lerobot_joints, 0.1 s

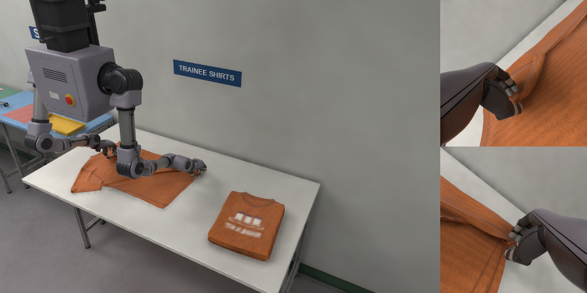R joints -17 5 87 5 -19 0, 392 -304 828, 24 0 -97, 97 0 24, 26, tips 15 26 124, 22 67 125, 5 67 125, -13 67 122, -33 68 109. L joints -30 -4 101 15 -24 -24, 299 224 830, 18 -3 -98, -97 16 -19, 27, tips 15 -26 124, 22 -67 125, 5 -68 125, -13 -68 122, -33 -69 109. Torso joints 643. Base. Camera -814 -1053 1900, 76 38 -53, 46 -89 2
{"right_j1.pos": -17.4, "right_j2.pos": 4.8, "right_j3.pos": 87.0, "right_j4.pos": 4.8, "right_j5.pos": -18.9, "right_j6.pos": 0.0, "right_grip.pos": 27, "right_thumb_x.pos": 14.9, "right_thumb_y.pos": 26.2, "right_thumb_z.pos": 124.5, "right_index_x.pos": 22.3, "right_index_y.pos": 67.3, "right_index_z.pos": 125.2, "right_middle_x.pos": 5.0, "right_middle_y.pos": 66.9, "right_middle_z.pos": 125.5, "right_ring_x.pos": -12.6, "right_ring_y.pos": 67.3, "right_ring_z.pos": 121.8, "right_little_x.pos": -32.5, "right_little_y.pos": 68.3, "right_little_z.pos": 109.4, "left_j1.pos": -30.5, "left_j2.pos": -3.7, "left_j3.pos": 100.7, "left_j4.pos": 15.1, "left_j5.pos": -24.1, "left_j6.pos": -23.6, "left_grip.pos": 28, "left_thumb_x.pos": 14.6, "left_thumb_y.pos": -25.9, "left_thumb_z.pos": 123.9, "left_index_x.pos": 22.3, "left_index_y.pos": -67.4, "left_index_z.pos": 125.1, "left_middle_x.pos": 5.0, "left_middle_y.pos": -67.6, "left_middle_z.pos": 125.1, "left_ring_x.pos": -12.7, "left_ring_y.pos": -68.1, "left_ring_z.pos": 121.7, "left_little_x.pos": -32.6, "left_little_y.pos": -68.6, "left_little_z.pos": 109.5, "t1.pos": 642.9, "forward.pos": 0.0, "left.pos": 0.0, "turn_left.pos": 0.0}

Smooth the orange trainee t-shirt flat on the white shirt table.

{"right_j1.pos": -18.9, "right_j2.pos": 4.8, "right_j3.pos": 88.9, "right_j4.pos": 4.2, "right_j5.pos": -21.4, "right_j6.pos": 0.5, "right_grip.pos": 30, "right_thumb_x.pos": 14.9, "right_thumb_y.pos": 24.2, "right_thumb_z.pos": 124.5, "right_index_x.pos": 22.2, "right_index_y.pos": 68.8, "right_index_z.pos": 125.2, "right_middle_x.pos": 5.0, "right_middle_y.pos": 68.4, "right_middle_z.pos": 125.5, "right_ring_x.pos": -12.5, "right_ring_y.pos": 68.8, "right_ring_z.pos": 121.8, "right_little_x.pos": -32.4, "right_little_y.pos": 69.8, "right_little_z.pos": 109.4, "left_j1.pos": -31.7, "left_j2.pos": -4.4, "left_j3.pos": 102.1, "left_j4.pos": 12.6, "left_j5.pos": -26.6, "left_j6.pos": -21.9, "left_grip.pos": 30, "left_thumb_x.pos": 14.7, "left_thumb_y.pos": -24.8, "left_thumb_z.pos": 124.4, "left_index_x.pos": 22.3, "left_index_y.pos": -69.0, "left_index_z.pos": 125.6, "left_middle_x.pos": 5.0, "left_middle_y.pos": -69.1, "left_middle_z.pos": 125.1, "left_ring_x.pos": -12.6, "left_ring_y.pos": -69.2, "left_ring_z.pos": 121.7, "left_little_x.pos": -32.5, "left_little_y.pos": -70.2, "left_little_z.pos": 109.5, "t1.pos": 642.9, "forward.pos": -0.1, "left.pos": 0.0, "turn_left.pos": 0.0}
